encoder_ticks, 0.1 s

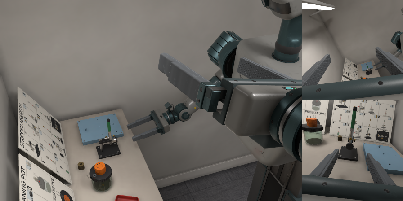R joints -51 37 7 106 -133 -22 -10, 348 -501 72, 98 0 -22, 0 -100 0, 78. L joints 102 71 -50 106 -23 65 -42, 417 240 842, 7 -98 -16, -97 -3 -24, 128. Torso joints 842. Base. Camera 629 604 1078, -26 -77 -59, -95 32 0
1472,2471,2133,3250,535,1803,1932,78,3204,2856,1480,3259,1782,2793,1571,128,842,0,0,2048

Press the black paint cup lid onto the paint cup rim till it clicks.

1403,2431,2309,3394,603,2110,1896,78,3205,2854,1480,3256,1780,2794,1571,128,841,0,0,2048
